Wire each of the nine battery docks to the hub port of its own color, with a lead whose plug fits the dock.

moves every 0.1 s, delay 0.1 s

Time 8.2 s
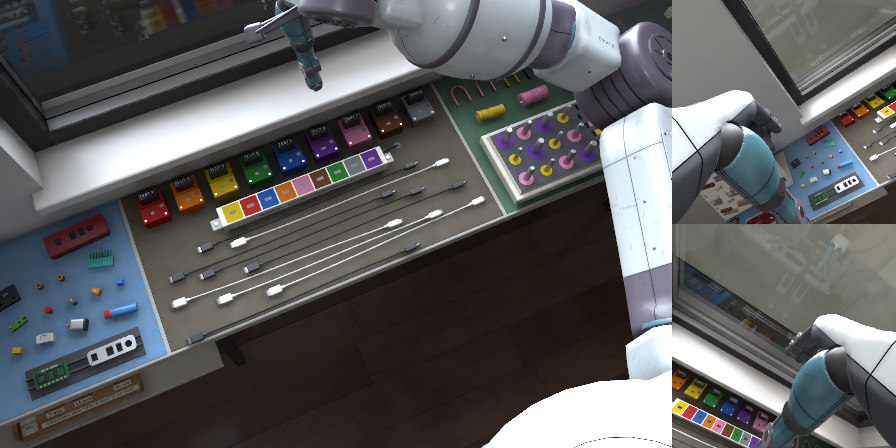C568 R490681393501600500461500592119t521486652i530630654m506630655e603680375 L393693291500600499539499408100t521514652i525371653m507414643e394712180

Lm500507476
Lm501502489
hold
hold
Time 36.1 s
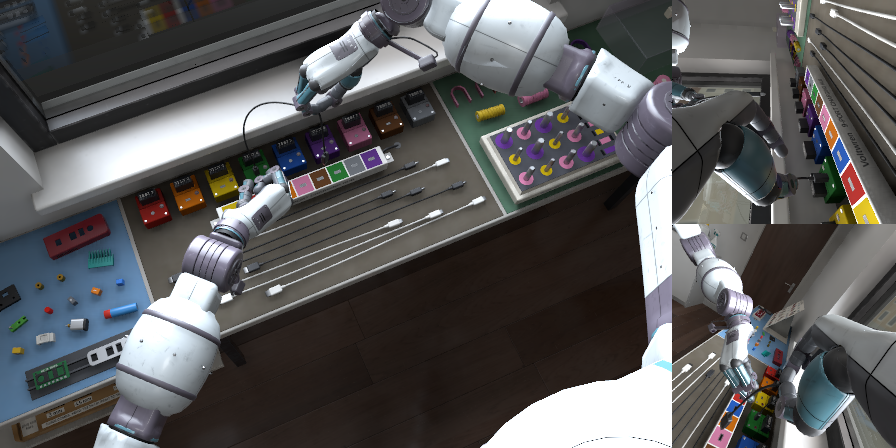C568 R495750407470594486414466461000t523549634i528565636m509556579e626706369 L468791388477556579410519460014t521466653i523417655m508446593e417759233

R508502480500511500500 L520468464495500499500e498501480
R508502476500512500500 L522469465495500499500e499501483
R508501474500513501500 L525470466496500499500e500502486
R508502473500513501500 L529473467496501499500e503504490
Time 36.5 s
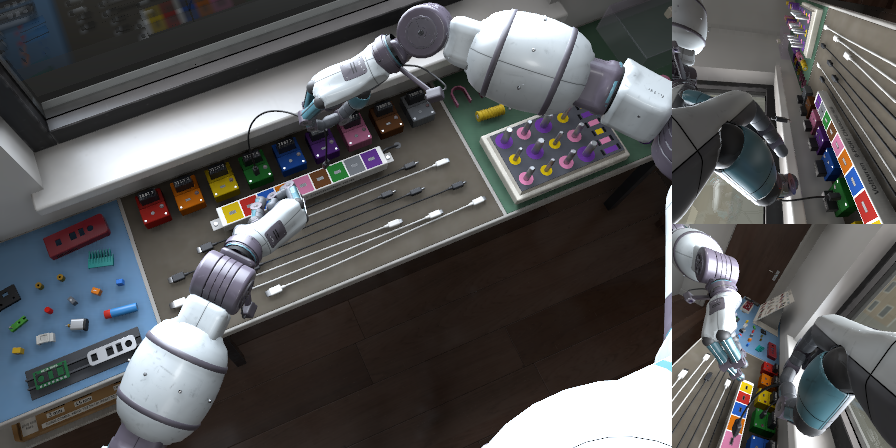C568 R498750398468594491409467475000t523549634i528565636m509556579e638704366 L476777373477562575410517459014t521466653i523418655m508446593e416760223

R509502474500513500500 L533476468496501499500e506508494
R509501474500513500500e526481492 L537478471497500499500e511512499
R509502474499513501500e523479493 L541483473
R507501476499512501500 L542485476499500500500
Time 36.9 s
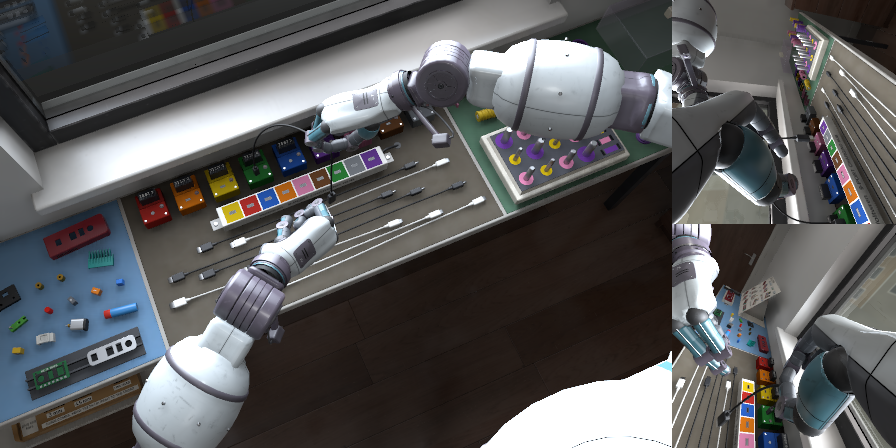C568 R502751387467594498406467494000t523549634i528565636m509556579e651698363 L491767360478565573411516458014t521466653i523418655m508446593e419763220

R507501478499510500500 L542488479
R505502483499507500500 L534492484499500500500
R503500489500505500500 L524495490
R501501495500503500500 L512498496
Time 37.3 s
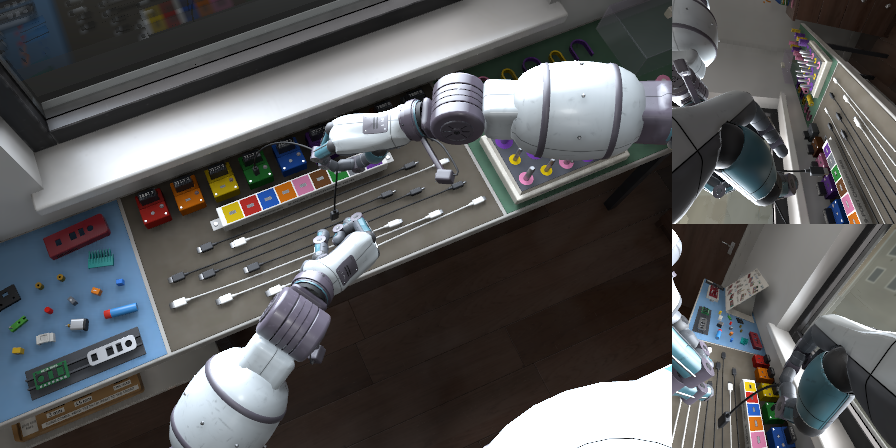C568 R504751379466594502406466507000t523549634i528565636m509556579e658691360 L506762351478565572411516458014t521466653i523418655m508446593e428770223

R500501499 L504500499
hold
hold
hold
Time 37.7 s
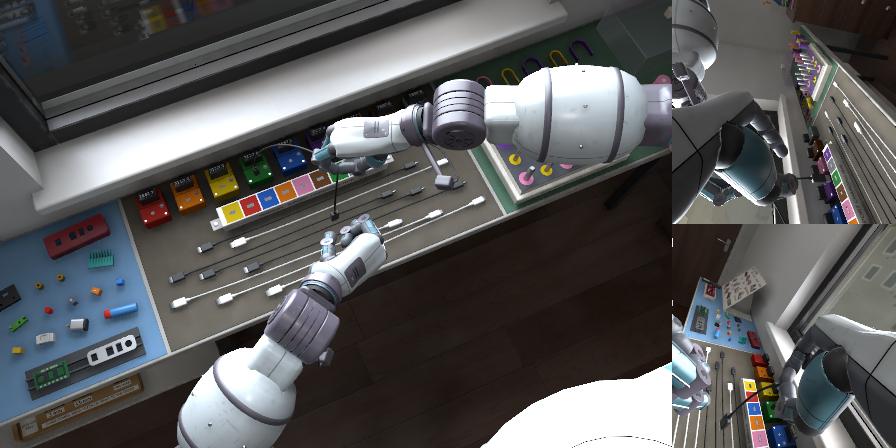C568 R504751378466594503406466508000t523549634i528565636m509556579e659691360 L508761351478566572411516458014t521466653i523418655m508446593e430772224

hold
R501501499
R501502498
hold
hold
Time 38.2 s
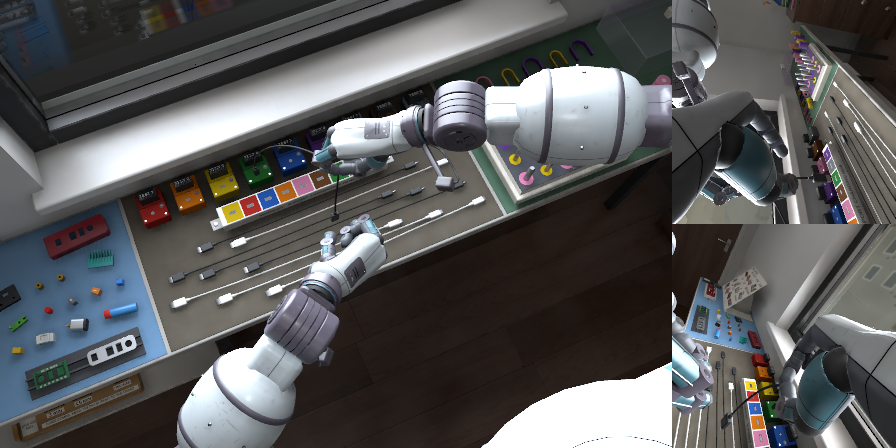C568 R505752378466594503406466508000t523549634i528565636m509556579e659692360 L508761351478566572410516458014t521466653i523418655m508446593e430772224

hold
L499506506499500500500
L498513512499499501500
L497518518499498502500
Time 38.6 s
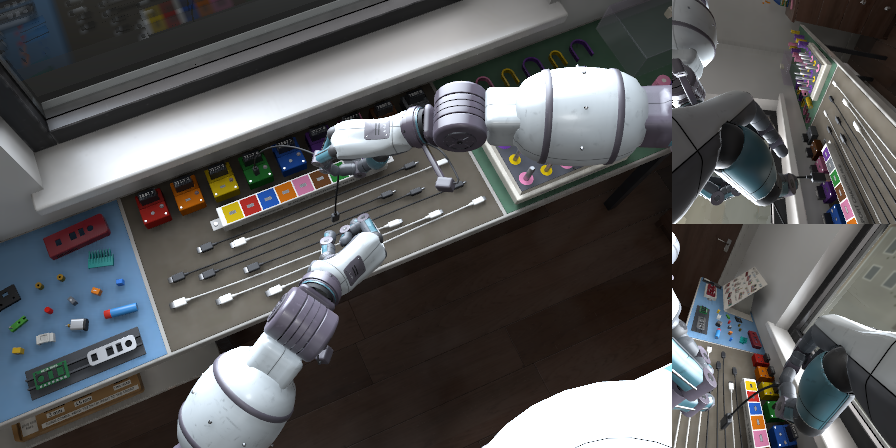C568 R505752378466594503406466508000t523549634i528565636m509556579e659692360 L508763352478566572411515458014t521466653i523418655m508446593e430772224

L497520521499498503500
L497517518499499502500
L498513512499499501500
L499507506
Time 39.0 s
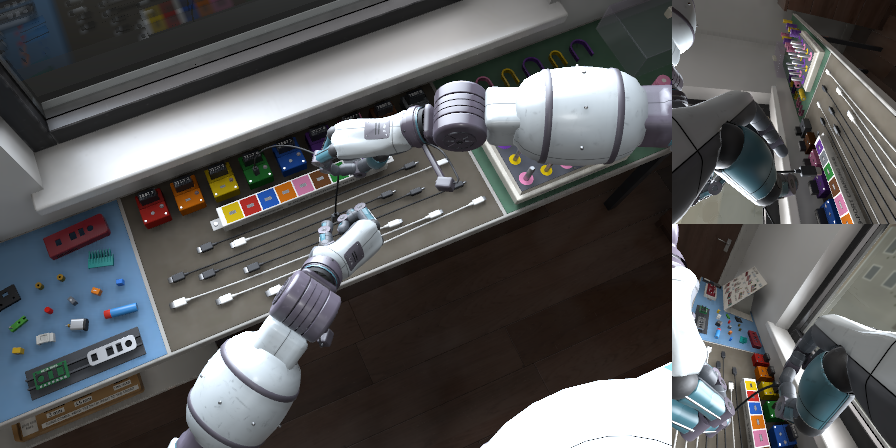C568 R505752378466594503406466508000t523549634i528565636m509556579e659692360 L507771360474567570411512456014t521466653i523418655m508446593e433774228

hold
L500500500
hold
L499501501t500499500i500501500
L498503505t500496500i500504500
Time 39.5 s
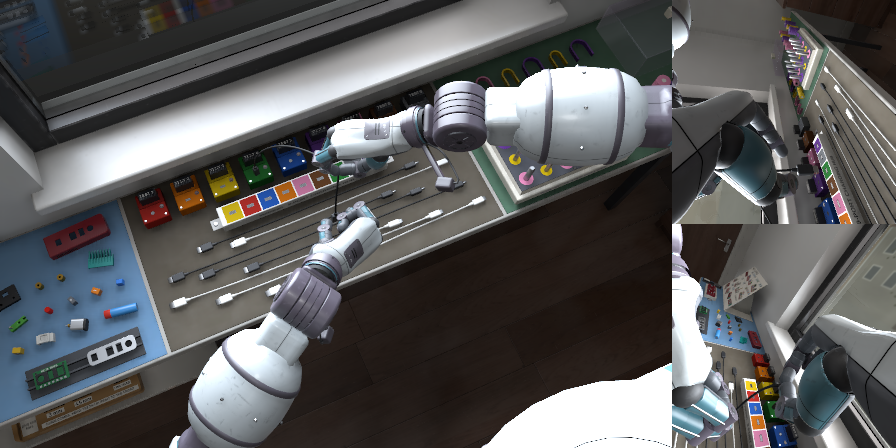C568 R505752378466594503406466508000t523549634i528565636m509556579e659692360 L506772361474567570411511455014t521466653i523418655m508446593e433774229

L497505510500500499500
L496505511t500496500i500505500
L497504509t500496500i501505500
L498503505i501505500
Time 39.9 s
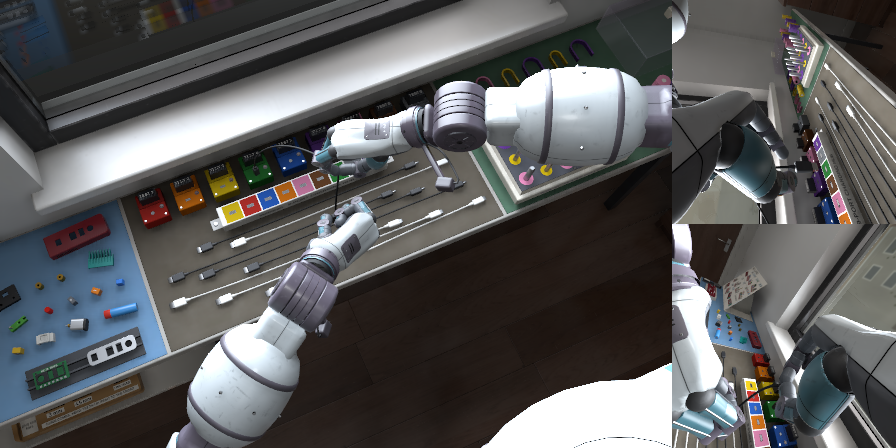C568 R505752378466594503406466508000t523549634i528565636m509556579e659692360 L505774364474567570411512455008t522462653i523422655m508446593e433774230

L499502502t500497500i501505500
L500500501t500496500i500505500
L500500501i500505500
Lt499496500i500505500
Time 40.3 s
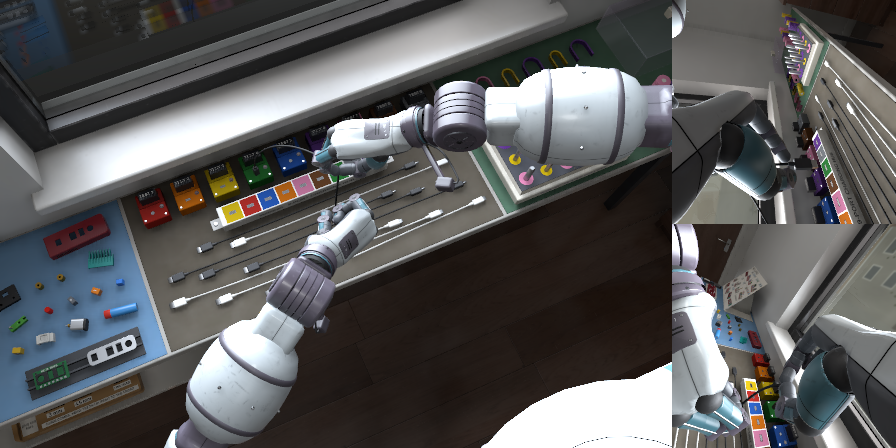C568 R505752378466594503406466508000t523549634i528565636m509556579e659692360 L505774366474567570411512455001t522458653i524428655m508446593e433774231

Lt500496500i501505500
Lt500496500i501505500
Lt500501500
Lt500496499i500505499m500500499
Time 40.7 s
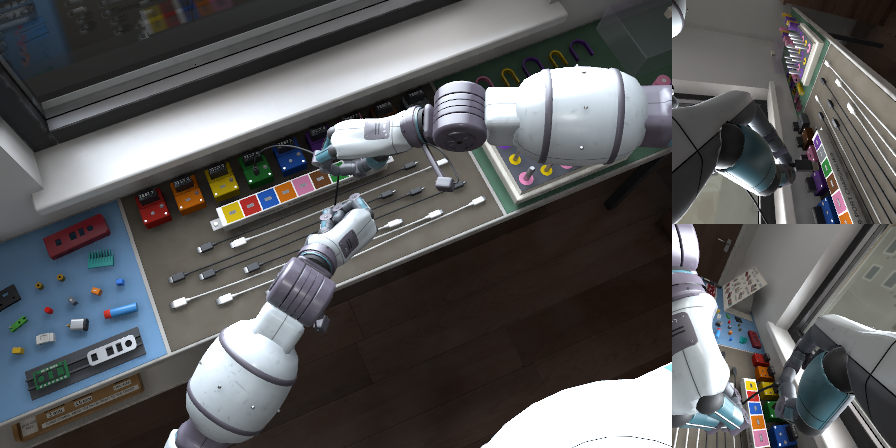C568 R505752378466594503406466508000t523549634i528565636m509556579e659692360 L505775366474567570411512455000t521455653i525432656m508446593e433774231

R501504506500498500500 L501502506t500494498i500506498m500500496
R503511516500495501500 L503506516500502500500
R504517527499493502500 L505509525501503499500t500494499i501505499m500500496
R505519534499492503500 L505511529501503499500m500500496
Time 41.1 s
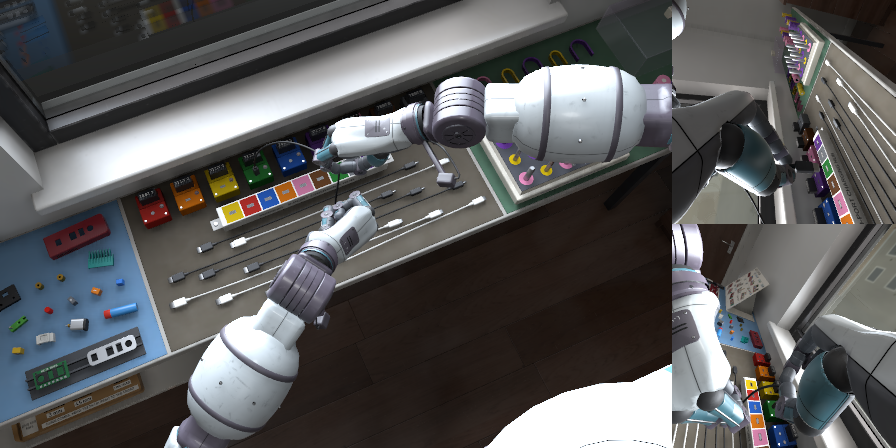C568 R505754380466594502406466505000t523549634i528565636m509556579e658692360 L505775369475567570411512456000t521455653i525434655m508445590e434774234

R505520536500490503500 L506511531501503499500
R505521539500489503500e484536500 L506512535501504499500t500493498i501505498e507498525
R503524543500488504500e475536502 L505515539501504498500
R499527546500487504500e465535506 L501516541501503498500t500491498i501507498m500500498
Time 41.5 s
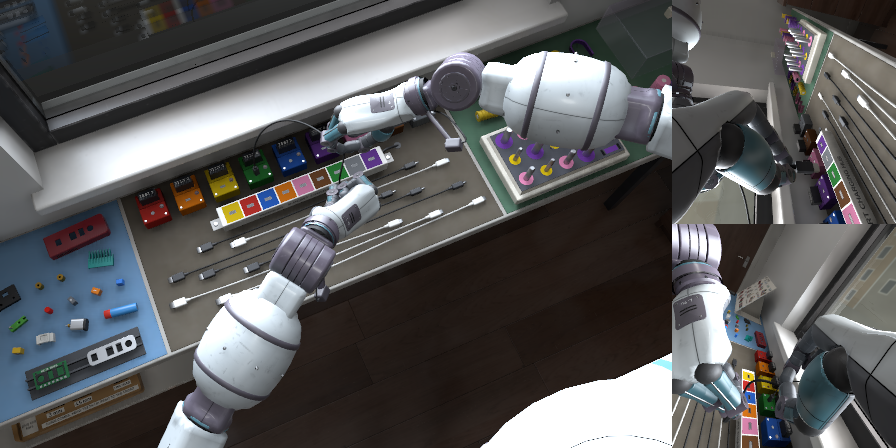C568 R507762395462592495408462492000t523549634i528565636m509556579e654706360 L508781382479566572409514461000t522455654i525435655m508445586e436773243

R494528546500487504500e454531509 L495516541501502499500t500489498i501507498
R490526540500488503500e449524510 L492519536t500488497i501508497m500500497
R488522533500489503500e448516510 L491520530m500500497
R491519521500491502500e456511508 L494523519m500500497
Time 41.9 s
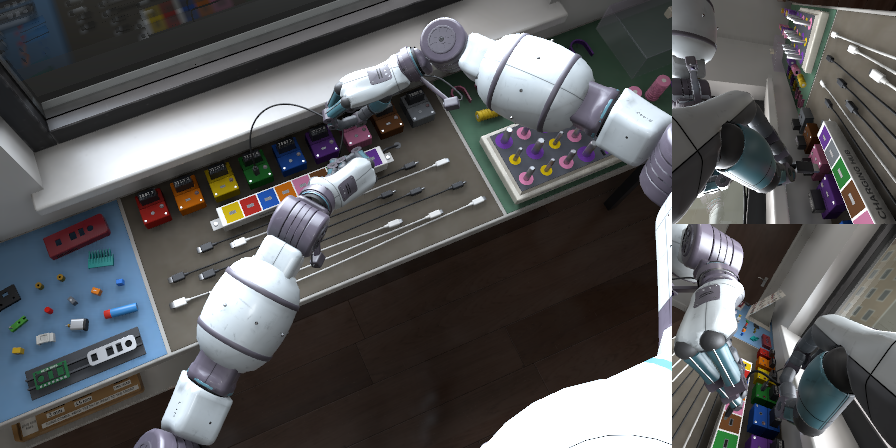C568 R505773414457589486414455475000t523549634i528565636m509556579e636719362 L507788400482566573408516464000t521454654i525434655m508445584e438770255

R494516511501493501500 L497523509t501490497m500499497
R497507505501496500500 L498513503m500499497
R499503501501498499500
L500502499
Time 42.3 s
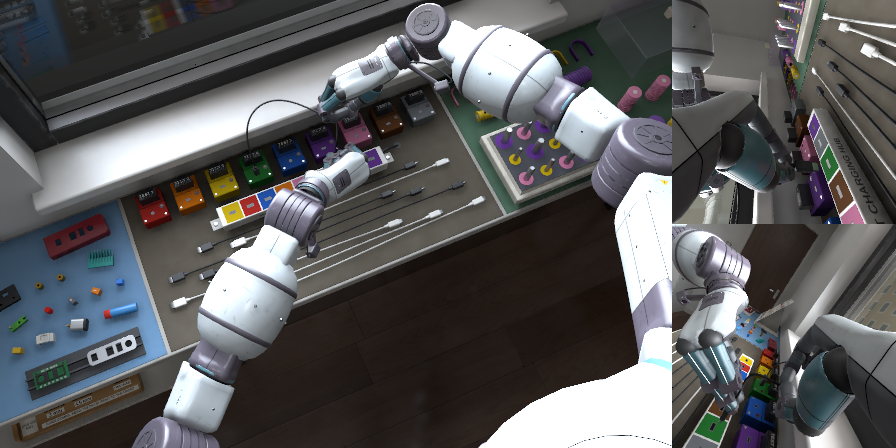C568 R502779420456588481419452466000t523549634i528565636m509556579e622723364 L505796405483566573408516464000t521452654i525433656m509445580e440770258

hold
hold
hold
R500501500 L500501500500501499500
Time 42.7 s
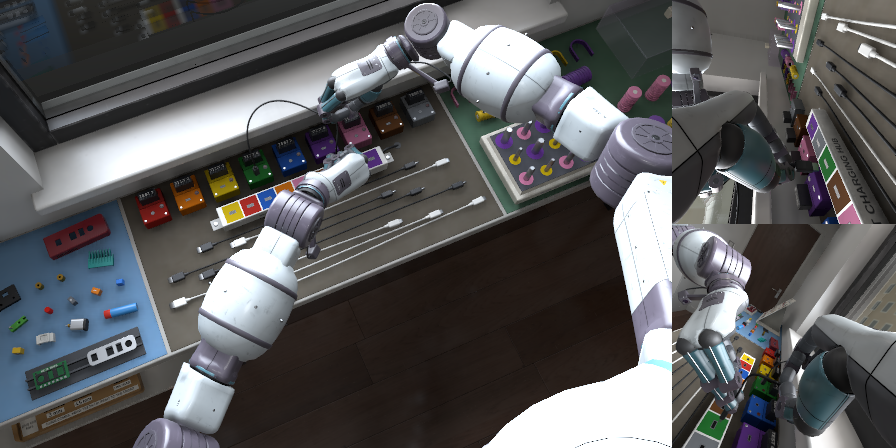C568 R502779420457588482418453466000t523549634i528565636m509556579e621723365 L505797405483566573408516464000t521452654i525433656m509444579e440770258

R500502500 L500502499500501498500
R500503500 L499502499500500497500
R500503500 L499502499500500497500
R500502500 L499502499500500497500
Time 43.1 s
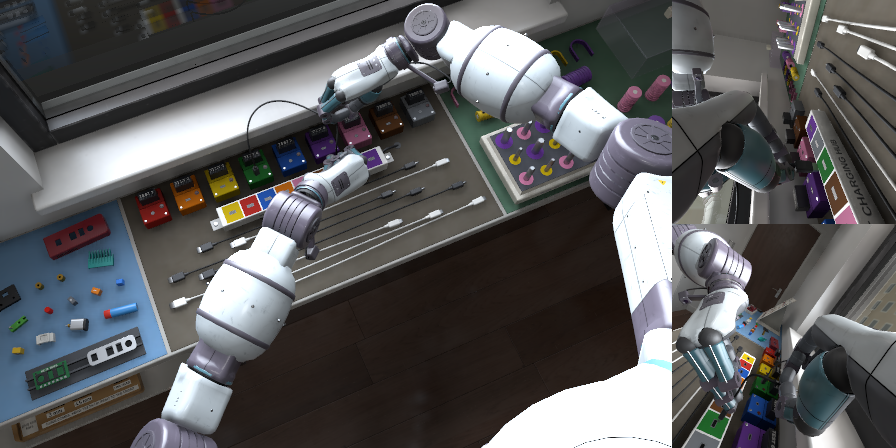C568 R502780420457589482418454466000t523549634i528565636m509556579e621723365 L505798405485566573408518465000t521452654i525433656m509444579e439769257

R500502500 L500502499500501497500
R500503500 L500502499500501497500
R500503500 L500502500500500497500
R500504499 L500504500500500498500
